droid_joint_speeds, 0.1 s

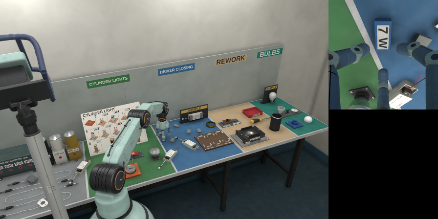R joints 38 66 42 5 66 98, 525 -431 47, 0 0 -100, -74 -67 1, 47, tips 0 -32 146, 27 15 146, -28 16 147. Torso joints 278. Base. Camera -834 -16 1082, 83 -26 -49, -33 -94 -5

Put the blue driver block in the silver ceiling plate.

[-0.01, 0.08, 0.04, 0.00, -0.12, -0.01, 0.66, 0.000, 0.000, 0.000, 0.000, 0.000, 0.000, 0.000, 0.000, 0.000, 0.000, 0.000, 0.000, 0.00]
